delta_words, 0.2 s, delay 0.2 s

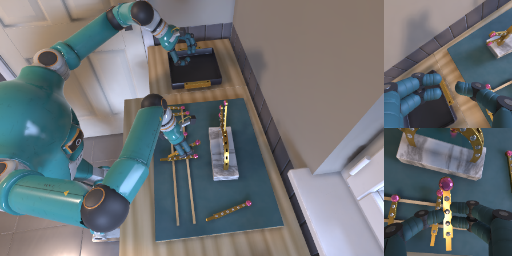R -31 738 448, 36 93 -2, 29 -13 -95, 7, tips 0 -13 130, 12 11 131, -12 11 131. L -14 591 761, 64 76 5, -35 36 -86, 18, tips 0 18 130, 12 -17 131, -12 -17 131. Base. Camera 853, -2 81 59, 100 2 0

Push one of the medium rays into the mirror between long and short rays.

R right 21 up 35 away 45 tipnear 4 ccw 9 tipright 21 close 7t500508495i500494497m500493496 L right 0 close 1t500501500i500500500m500499500 B500500500
